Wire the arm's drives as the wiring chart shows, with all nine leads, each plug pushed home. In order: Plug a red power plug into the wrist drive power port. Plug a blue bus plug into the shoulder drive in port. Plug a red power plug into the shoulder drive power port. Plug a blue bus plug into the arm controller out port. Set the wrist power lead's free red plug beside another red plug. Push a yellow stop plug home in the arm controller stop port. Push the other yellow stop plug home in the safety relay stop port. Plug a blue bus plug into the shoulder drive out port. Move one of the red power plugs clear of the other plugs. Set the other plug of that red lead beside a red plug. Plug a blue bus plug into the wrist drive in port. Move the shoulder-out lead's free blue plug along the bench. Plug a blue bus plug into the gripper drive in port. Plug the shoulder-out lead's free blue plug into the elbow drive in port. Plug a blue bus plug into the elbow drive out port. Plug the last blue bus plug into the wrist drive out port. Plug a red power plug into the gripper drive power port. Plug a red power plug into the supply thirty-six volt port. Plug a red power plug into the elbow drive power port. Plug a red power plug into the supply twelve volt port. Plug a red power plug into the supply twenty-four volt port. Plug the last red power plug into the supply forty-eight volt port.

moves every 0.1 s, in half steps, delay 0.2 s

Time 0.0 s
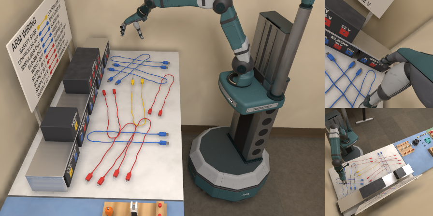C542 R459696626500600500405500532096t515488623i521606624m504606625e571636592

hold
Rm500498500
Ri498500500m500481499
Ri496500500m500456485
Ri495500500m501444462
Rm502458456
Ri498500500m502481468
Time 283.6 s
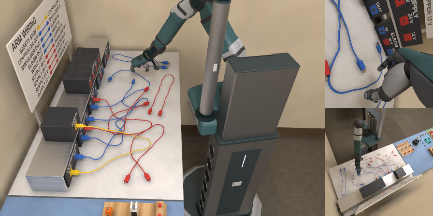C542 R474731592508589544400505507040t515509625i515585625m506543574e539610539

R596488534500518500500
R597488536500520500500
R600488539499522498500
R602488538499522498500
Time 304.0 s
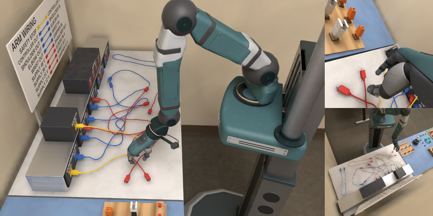C542 R479723428494599514408500462018t515524624i515569626m507544575e511583436

hold
B500500499
R499500503 B500500493
B500500485
B500500475
B500500467
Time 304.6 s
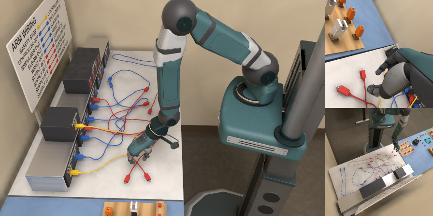C542 R479723428494599514407500463018t515524624i515569626m507544575e511583436

B500500459
B500500452
R501500502 B500500445
B500500439
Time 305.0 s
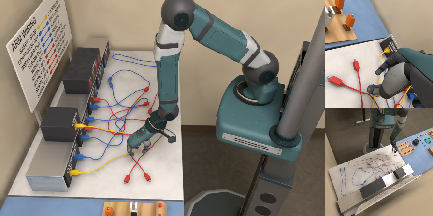C542 R477723439496599514404500471018t515524624i515569626m507544575e511583444

B500500433
B500500428
R501498502500502500500 B500500423
B500500421
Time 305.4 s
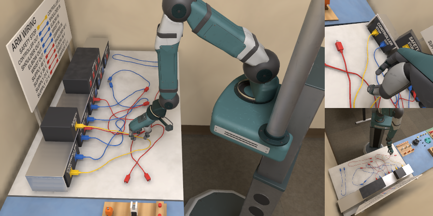C542 R478723460498599515401500489018t515524624i515569626m507544575e512583459

B500500418
R500500500500500500500 B500500417
B500500415
B500500416
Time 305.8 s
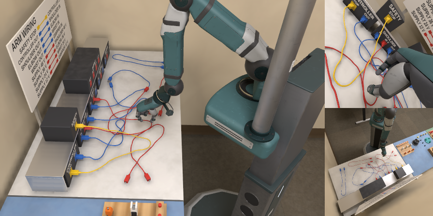C542 R485723486502599514401500513018t515524624i515569626m507544575e518582477

B500500416
B500500418
B500500420
B500500424
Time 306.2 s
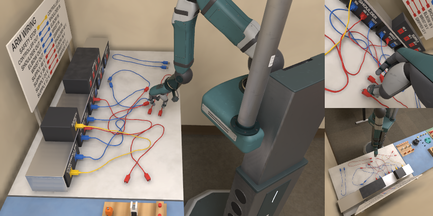C542 R499723512505599514407500537018t515524624i515569626m507544575e528582495

B500500428
B500500433
B500500439
R500500500 B500500445
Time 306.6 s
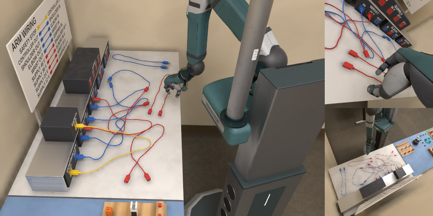C542 R517723532508599512418500557018t515524624i515569626m507544575e541582509

B500500451
B500500459
R500500500 B500500467
B500500476
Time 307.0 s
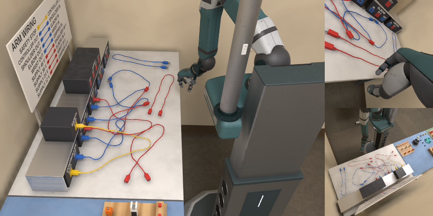C542 R532723543510599510429500570018t515524624i515569626m507544575e553583517

B500500484
R498500500 B500500492
B503500498
B510500500
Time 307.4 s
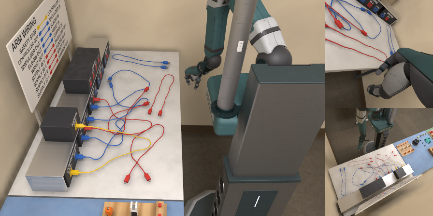C542 R540723548511599510434500575018t515524624i515569626m507544575e559583520

B520500500
B530500500
B538500500
R500500500 B546500500
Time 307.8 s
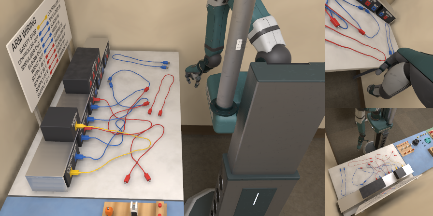C542 R540723552511599510435500576018t515524624i515569626m507544575e559583524

B553500500
B560500500
B564500500
B568500500
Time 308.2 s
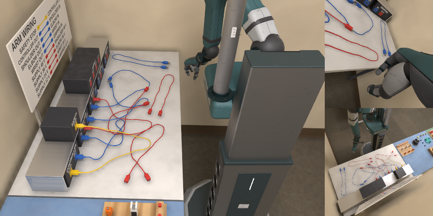C542 R540723571511599510435500576018t515524624i515569626m507544575e559583543

B570500500
B571500500
B570500499
B569500499
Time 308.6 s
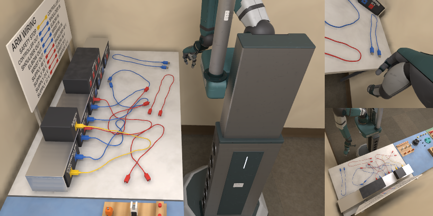C542 R540723599511599510435500576018t515524624i515569626m507544575e558583571

B565500500
B561500500
B555500500
B548500499
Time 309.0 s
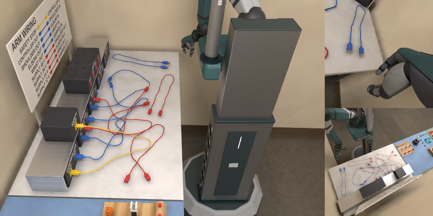C542 R540723629511599509435500576018t515524624i515569626m507544575e558583600

B541500500
B532500500
B522500500
B513500500
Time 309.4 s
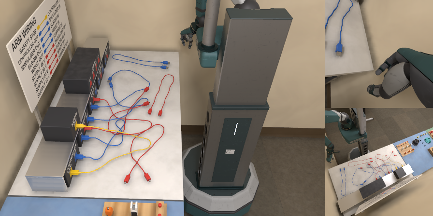C542 R539723650511599509435500576018t515524624i515569626m507544575e558583622

B505500501
B503500507
B504500517
B508500529
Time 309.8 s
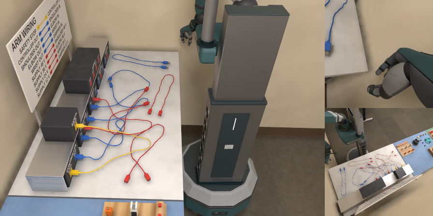C542 R539723657511599509435500576018t515524624i515569626m507544575e558583628

B511500538
R498500500 B514501547
R498500500500498500500 B516501556
B519501563
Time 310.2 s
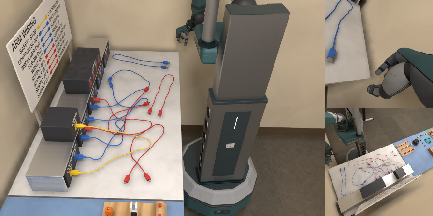C542 R532723655510599510429500571018t515524624i515569626m507544575e552583629

B521501569
B522502574
R500500500 B523502578
B524502579
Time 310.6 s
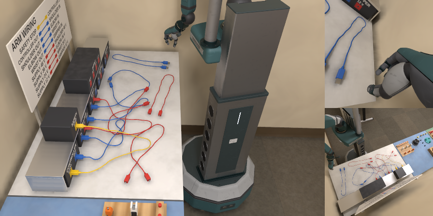C542 R513723650508599512417500556018t515524624i515569626m507544575e538583628

B524502580
R500500500 B524502581
B524502579
B523502577
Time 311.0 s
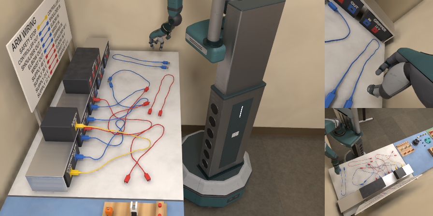C542 R491723639505599514406500535018t515524624i515569626m507544575e521583622

B522502573
B520501567
B518501559
B516501553
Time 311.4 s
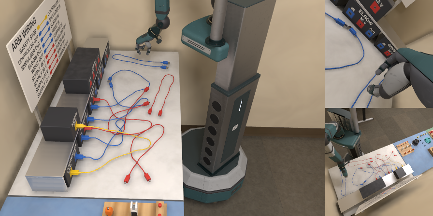C542 R473723623502599514401500513018t515524624i515569626m507544575e505583614

R500500500500500500500 B514501545
R501500502 B511501536
B507501525
B504500515
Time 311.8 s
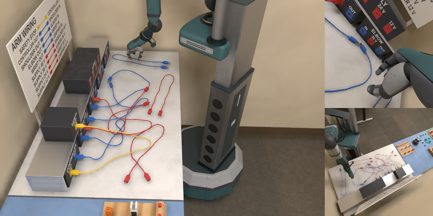C542 R462723610499599515400500497018t515524624i515569626m507544575e496583606

R501498502
hold
hold
hold
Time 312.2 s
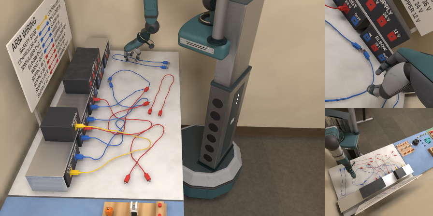C542 R460723606499599515400500492018t515524624i515569626m507544575e493582604

E504500
E523500
E554500
E587500
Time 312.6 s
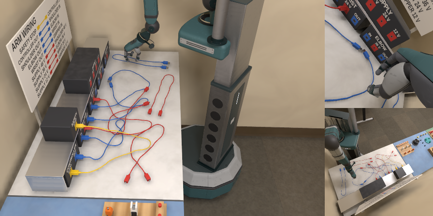C542 R460723606499599515400500492018t515524624i515569626m507544575e493582604

E611500
E618500
E606500
E576500
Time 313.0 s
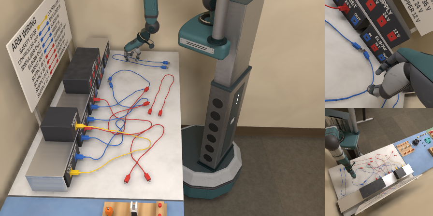C542 R460723606499599515400500492018t515524624i515569626m507544575e493582604

hold
hold
hold
hold
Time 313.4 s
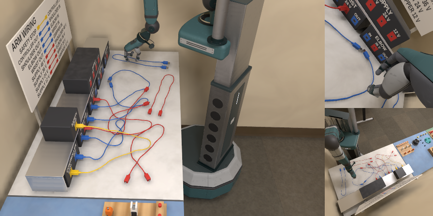C542 R460723606499599515400500492018t515524624i515569626m507544575e493582604

hold
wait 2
R481504483500494500500
R460506463500488500500
R445510448500484500500
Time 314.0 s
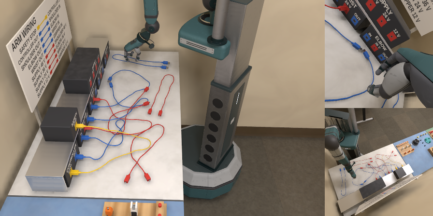C542 R459723605499599515400500491018t515524624i515569626m507544575e493582604

R436512442500484500500
R434512437500484500500
R434510435500484500500
R438510438500484502500
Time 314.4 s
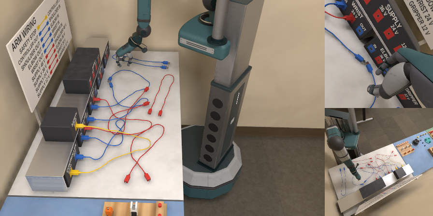C542 R447726595497599515402500480018t515524624i515569626m507544575e491585597

R444510444500486502500
R455508453500490500500
R464506464500494500500
R479502479500496502500
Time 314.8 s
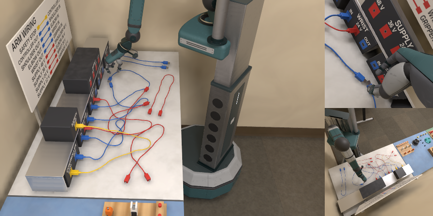C542 R435728583496599515405500470018t515524624i515569626m507544575e488590590

R493500491
hold
hold
R500522502
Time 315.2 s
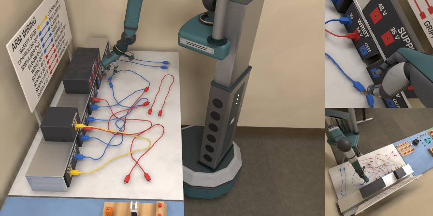C542 R431728579495599515405500468018t515524624i515569626m507544575e487592587

R500542504
R500554504
R500556504
R500554502
